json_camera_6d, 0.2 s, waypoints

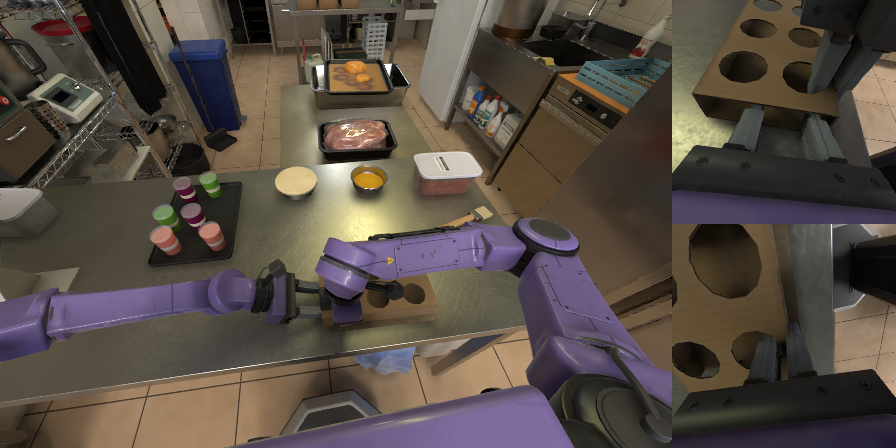R 16 197 544, 1 65 76, 12 75 -65, 13. L -30 174 577, 88 21 42, 12 77 -63, 45. Base. Head -10 51. Camera 576, 0 -64 -77
{"right": {"position": [0.016, 0.197, 0.544], "rotation": [0.992, -0.098, 0.075, 0.123, 0.752, -0.648], "gripper": 0.013}, "left": {"position": [-0.030, 0.174, 0.577], "rotation": [0.451, -0.606, -0.655, 0.119, 0.769, -0.629], "gripper": 0.045}, "base": [0.000, 0.000, 0.000], "head": [-0.167, 0.886]}

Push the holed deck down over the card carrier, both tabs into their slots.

{"right": {"position": [0.016, 0.195, 0.556], "rotation": [0.992, -0.100, 0.079, 0.127, 0.761, -0.636], "gripper": 0.007}, "left": {"position": [-0.031, 0.178, 0.587], "rotation": [0.470, -0.602, -0.645, 0.120, 0.767, -0.630], "gripper": 0.045}, "base": [0.000, 0.000, 0.001], "head": [-0.166, 0.886]}
